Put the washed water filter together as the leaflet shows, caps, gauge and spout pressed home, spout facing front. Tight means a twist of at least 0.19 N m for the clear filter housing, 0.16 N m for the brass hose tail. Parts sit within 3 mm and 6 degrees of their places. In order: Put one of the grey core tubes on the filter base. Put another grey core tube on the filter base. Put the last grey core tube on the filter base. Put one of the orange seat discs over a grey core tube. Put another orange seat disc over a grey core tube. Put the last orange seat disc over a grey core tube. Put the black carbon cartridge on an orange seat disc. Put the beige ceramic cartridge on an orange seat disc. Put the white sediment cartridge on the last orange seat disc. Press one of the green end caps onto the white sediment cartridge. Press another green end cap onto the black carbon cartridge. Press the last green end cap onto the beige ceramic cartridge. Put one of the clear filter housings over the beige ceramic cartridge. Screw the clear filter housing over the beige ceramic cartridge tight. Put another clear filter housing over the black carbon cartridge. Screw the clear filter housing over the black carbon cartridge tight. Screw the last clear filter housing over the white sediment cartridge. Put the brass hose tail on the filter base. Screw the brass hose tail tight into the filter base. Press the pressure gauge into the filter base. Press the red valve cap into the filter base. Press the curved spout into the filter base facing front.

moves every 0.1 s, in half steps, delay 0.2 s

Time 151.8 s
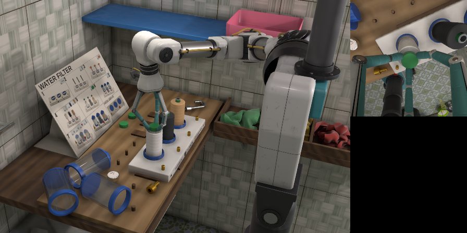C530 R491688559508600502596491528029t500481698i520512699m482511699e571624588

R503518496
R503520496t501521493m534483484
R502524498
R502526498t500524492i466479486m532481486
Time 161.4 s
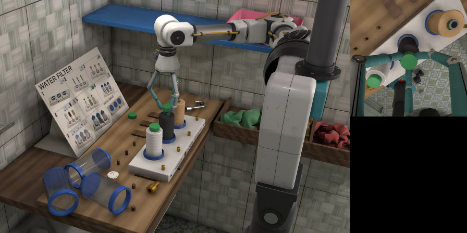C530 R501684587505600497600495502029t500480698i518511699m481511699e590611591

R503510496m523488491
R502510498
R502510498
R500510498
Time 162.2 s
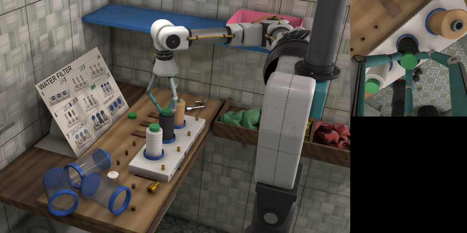C530 R501688587507600497600493502029t500480698i518511699m482512699e588613591

hold
R502502498
R502506498
R502510498
R501514496t500519494i472483488m526487490
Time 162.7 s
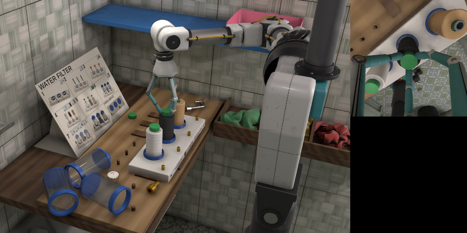C530 R501688587506600497600494502029t500480698i518511699m482512699e589613591

R503516496500500500500t500521493i468482486m530484488
R503520496t500523492i465479484m533482486
R503522496
R503526496t500524492i467479485m531480486
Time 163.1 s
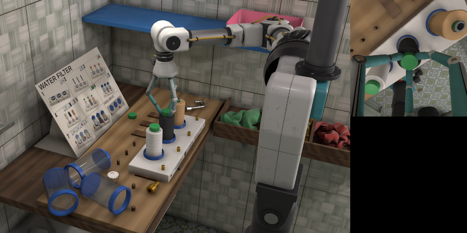C530 R501688587506600498600494502028t500481697i517512699m482512699e589613591

R503530496
R503532496
R500500500500500500500
hold
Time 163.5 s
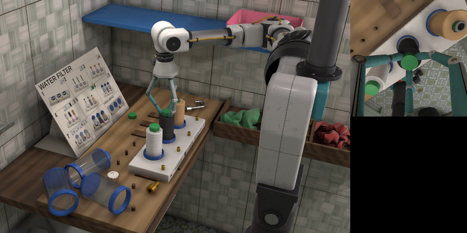C530 R501689587505600498600495502028t500482697i517512698m481512698e589613591

hold
hold
hold
hold
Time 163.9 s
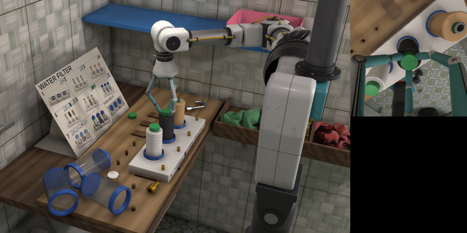C530 R501689587505600498600495502028t500481697i517512698m481512698e589613591

R500498498
hold
hold
R501498496
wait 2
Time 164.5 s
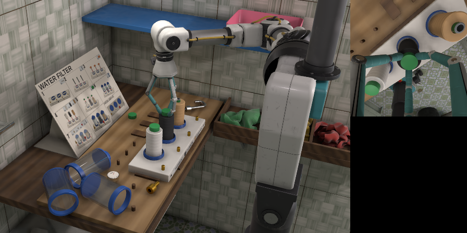C530 R501688587506600498600494502028t500481697i517512699m481512699e589613591

R502498498
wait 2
R501500496t500514496i481488493m518490494
R501502496500502500500t500501500i498499500m502499500
Rt500499500i501500500m499500500
R502502498500500500500t500498500i501500500m499500500
R500502498500498500500t500498500i501500500m499500500
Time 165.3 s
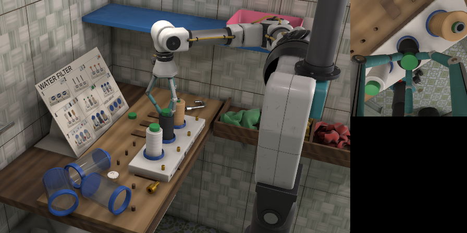C530 R501688587505600498600495502032t500480698i519513699m480513699e589613591

R500498498t500498500i502501500m499501500
R500480498t500492501i507503500m495503500
R498462502500504500500t500490501i509504500m494503500
R485452520502512500500t500493501i507502500m496502500
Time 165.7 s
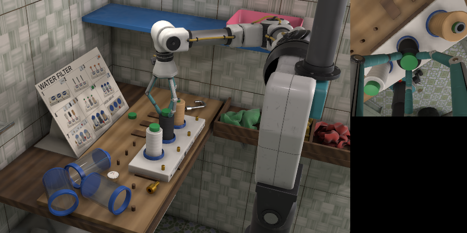C530 R501688587506600498600494502038t500476698i521514699m477514699e589613591

R470458540504522501500t500498501i502500501m499500500
R447478571506534503500
R432502593506542503500
R426524606506548503500
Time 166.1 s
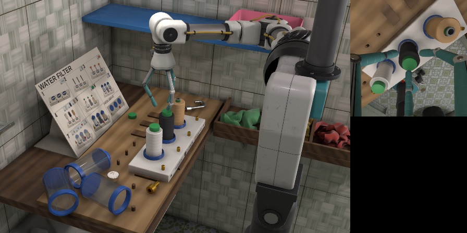C530 R496682594505600499600495492049t500469699i527516700m473516699e585613591

R427542611506550503500
R430556607507552505500
R434568606509552505500
R439578600509552505500
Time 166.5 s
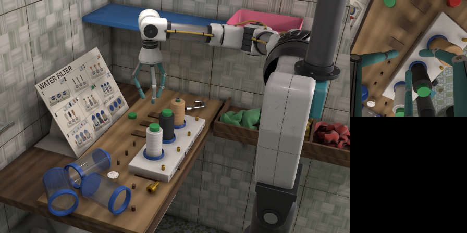C530 R483688613503600499593497463049t500469699i527516700m473516699e570619589

R442586595509550505500
R445594585507550505500
R449598571507546505500
R458586552507540505500
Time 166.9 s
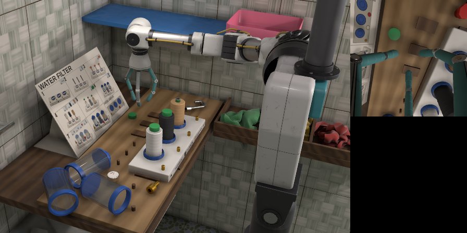C530 R473702630501600502578500437048t500469699i527516700m473515699e553625583

R469570532507530505500
R484540516
hold
hold
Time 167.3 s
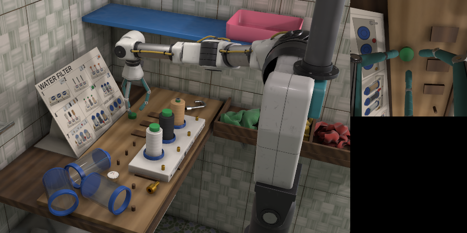C530 R466716637500600504564503423048t500469699i527516700m473515699e538628575

hold
hold
R503496494
hold
R505496493
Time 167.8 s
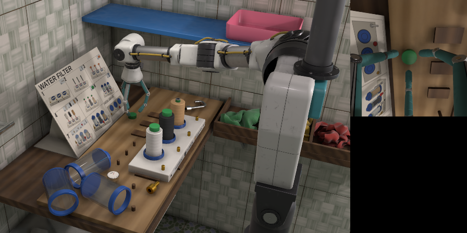C530 R466717638499600505564504423048t500469699i527516700m473515699e537629575

hold
R505494493
hold
hold
hold
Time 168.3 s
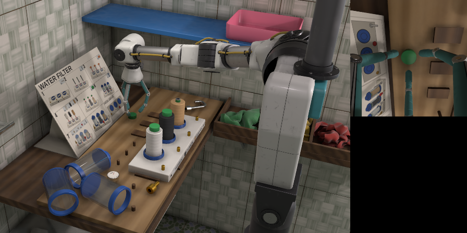C530 R466716638499600505564505423048t500469699i527516700m473515699e538629575

hold
R503508496500502500500
R505518497
R503526494
R505524495
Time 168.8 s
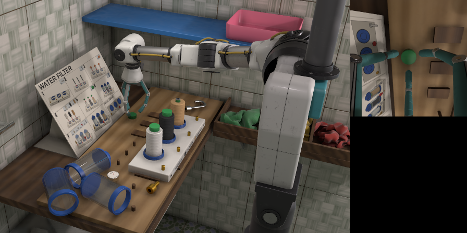C530 R466718638499600505563504423048t500469699i527516700m473515699e537629574

hold
R505504495
hold
hold
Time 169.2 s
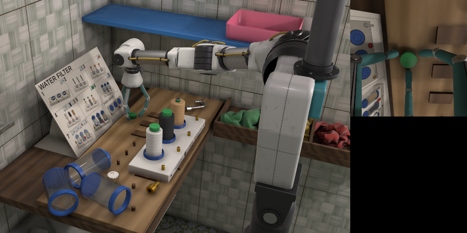C530 R466722638499600505563504422048t500469699i527516700m473515699e535630573

hold
Rt500503500i497498500m502499500
Rt500505500i495497500m504498500
Rt500505500m504498500
Rt500505500i495497500m504498500
Rt500505500i495497500m503498500
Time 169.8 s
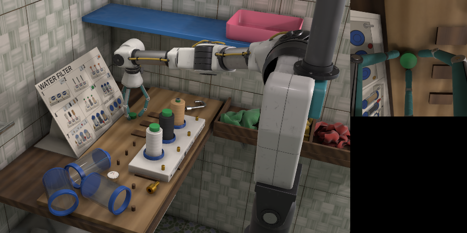C530 R466722638499600505563504422041t500473699i523513700m476514699e535630573

Rt500505500i495497500m503498500
Rt500501500i499499499m503498500
Rt500505499i493496498m505497499
Rt500515495i480488493m518489494
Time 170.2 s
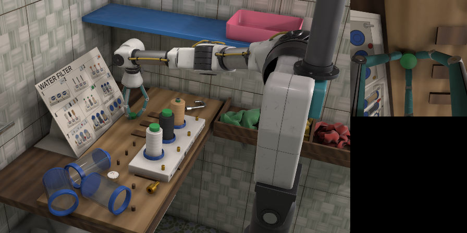C530 R466722638499600505563504422033t500478700i519512700m479512699e535630573

Rt500525491i469482487m529483488
R503494492t500519493i476485490m524486490
R505478491500498500500
R508458487500494500500i477484490
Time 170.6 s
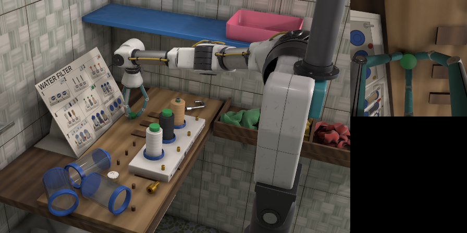C530 R466722638499600505563504422029t500480699i517512699m480512699e535630573

R520436475500486500500e567488540
R533422456500476500500
R553410441500466500500
R573404432498460500500t500521493i473483488m527484489
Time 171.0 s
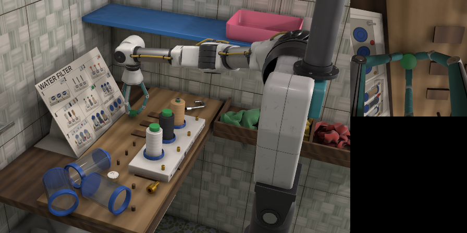C530 R467715636499600505567504426030t500480698i517511699m481512699e546629579

R588402434498456500500t500523492i470481486m530482487
R602404440498454500500t500526491i467479484m533480485
R612412450498452500500
R619420457496452499500
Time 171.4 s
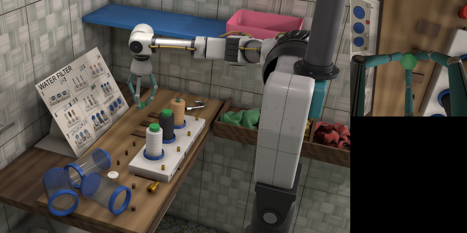C530 R479700626498600506582505443029t500480698i517511699m481512699e570623588

R623434459496454499500
R619446461496460499500
R600462464498472500500
R573474468
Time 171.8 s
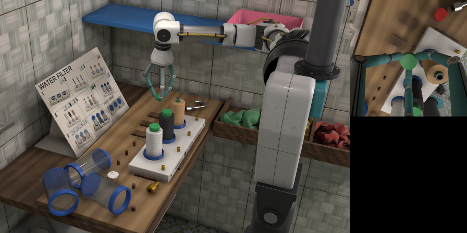C530 R499687618496600504594505467029t500480698i517511699m481512699e594610591

R544486476498494498500t500523492i470481486m530482486
R525492483t500517495i477484491m524486491
R512494490
Ri477485490m523486491
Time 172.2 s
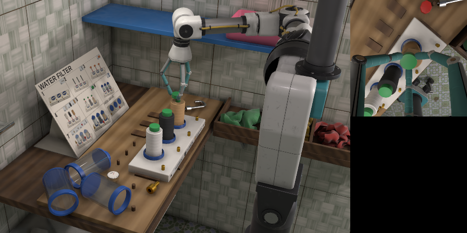C530 R511683614496600504597504476029t500480698i517511699m481512699e604602590

Rm523485491
hold
hold
hold
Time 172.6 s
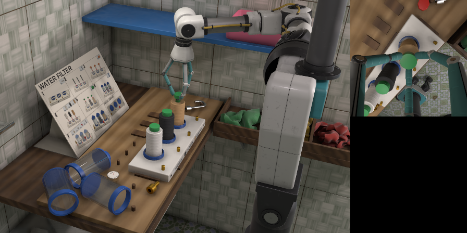C530 R513683613497600503597504476029t500479699i518510699m481512699e604601590

hold
R498498500
hold
hold
hold
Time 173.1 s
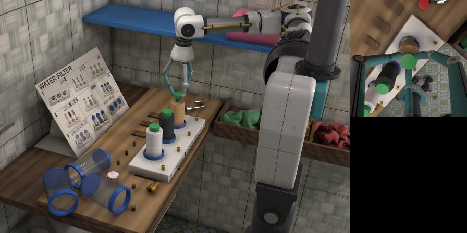C530 R512683613497600503597504476029t500479699i518510699m481512699e604602590

hold
R502498498502500502500
R502498498501500508500
R504500499503500510500
R504504499
R503508496
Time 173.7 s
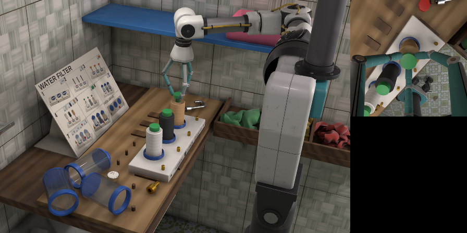C530 R512683614495600503597506476029t500479699i518510699m481512699e606600589

R500510498
R500510498
R501508496
R501508496
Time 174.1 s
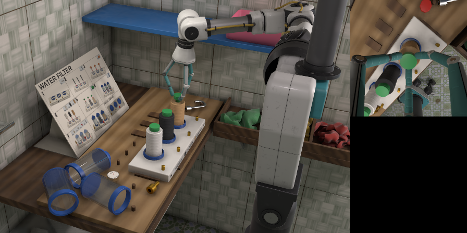C530 R512685614492600504597508477029t500479699i518510699m481512699e607599589

R501510496
R501510496
R503510496
R503510496
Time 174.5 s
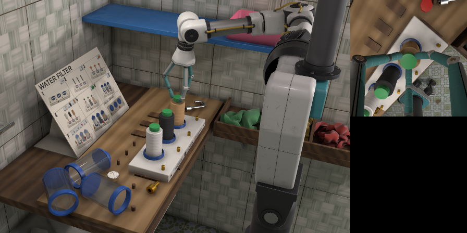C530 R512687614492600504597508477029t500479699i518510699m481512699e606600589

R503514496t500521494i474484489m526483489
R502518498t500524492i471482487m530481487
R501520496t500526491i468480485m533479485
R501522496i468481485
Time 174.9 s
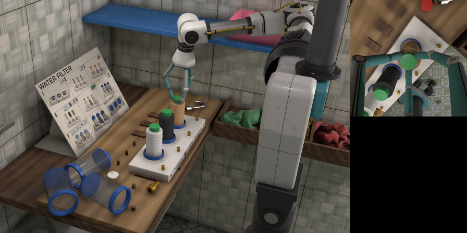C530 R512688614492600505597509476029t500479699i517510699m481511699e606600589

R503526496
R502528498t500527490i467482485m532481486
hold
hold
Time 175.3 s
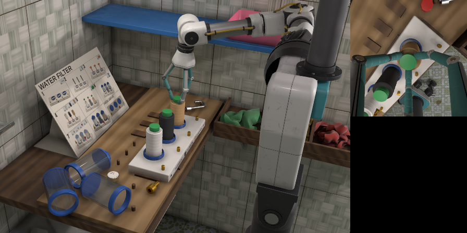C530 R512689614492600505597509476028t500479699i517509698m481511698e606601589

R500500500500500500500
hold
R500502498500500500500
hold
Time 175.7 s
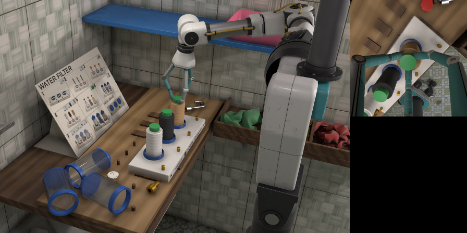C530 R512688614492600504597509476029t500479698i516509698m480511697e606600589

R501504496
hold
R500498498
hold
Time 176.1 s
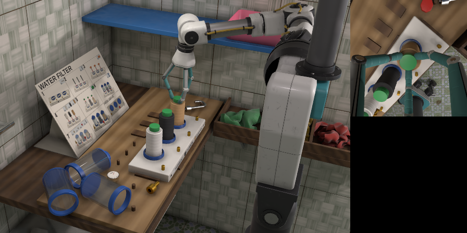C530 R512688614492600504597509476029t500480698i516510698m480512698e606600589

hold
Ri468479485m533481486
R501496496
hold
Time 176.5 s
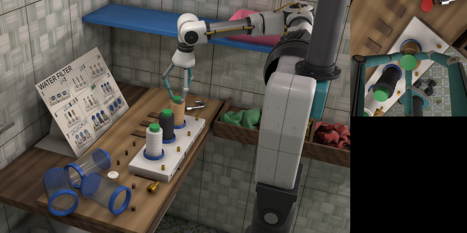C530 R512688614492600504597509476029t500480698i516510698m480512698e606600589

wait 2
R503502496t500523492i470481486m530482488
R503504494500502500500t500511497i486491495m514492496
R503506494t500499500i500500501m500500501
R503504494500500500500i501501500m499501500
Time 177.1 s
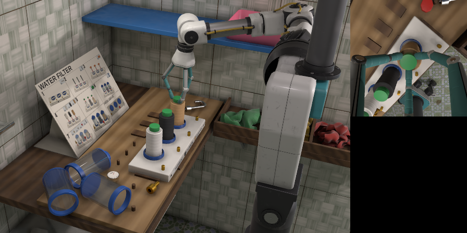C530 R512688614492600504597509476029t500480698i517510699m480512698e606600589

R501504496500498500500t500499500i501501500m499501500
R501500496500496500500t500499500i501501500m498501500
R501476496t500497500i503502500m497502500
R497446492t500489500i512507500m489506501
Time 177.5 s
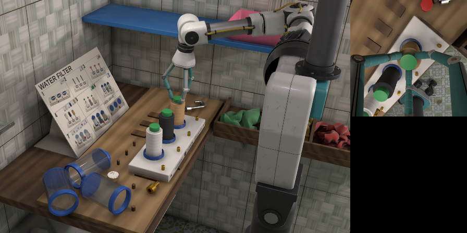C530 R512688614492600504597509476033t500477698i519511699m479513698e606600589

R481410475498498500500t500486501i514508500m488507501
R466388455496498499500t500490501i510505500m492504501
R445386433494496501500m498501501
R431394419492494503500
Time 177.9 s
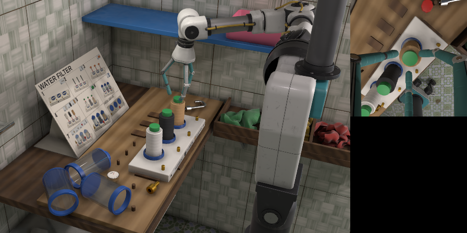C530 R510679612492600504597509478059t500464699i531518699m468519699e606599589

R419412405490494503500
R410426398490494503500
R405446391490494503500
R399460390490492503500
